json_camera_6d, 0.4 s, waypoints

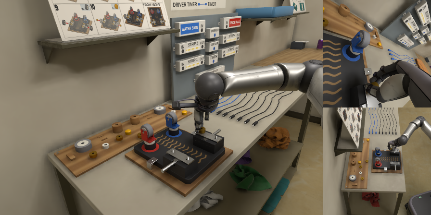R 122 68 700, 5 91 41, 9 -41 91, 7, tips 20 32 103, 20 48 103, 5 55 105, -8 36 47. Base. Camera 426, -5 -91 -40
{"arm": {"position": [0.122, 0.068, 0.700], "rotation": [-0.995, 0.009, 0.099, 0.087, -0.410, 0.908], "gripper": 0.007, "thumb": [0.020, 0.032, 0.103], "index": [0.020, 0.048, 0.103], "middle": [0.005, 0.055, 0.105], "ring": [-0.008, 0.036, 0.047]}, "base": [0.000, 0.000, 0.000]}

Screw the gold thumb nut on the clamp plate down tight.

{"arm": {"position": [0.126, 0.068, 0.699], "rotation": [-0.995, 0.012, 0.100, 0.086, -0.407, 0.909], "gripper": 0.035, "thumb": [0.012, 0.015, 0.104], "index": [0.020, 0.064, 0.105], "middle": [0.005, 0.062, 0.105], "ring": [-0.008, 0.035, 0.055]}, "base": [0.000, 0.000, 0.000]}
